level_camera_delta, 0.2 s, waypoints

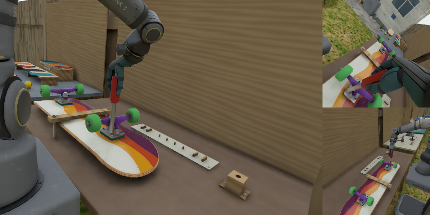R -127 130 585, 0 100 0, -75 0 67, 23, tips 13 24 106, 18 60 107, 3 60 108. Base. Camera 377, 4 28 96, 99 -14 0

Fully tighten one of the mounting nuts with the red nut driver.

R498465501500501500485t500512497i500495499m500494498 B500500500
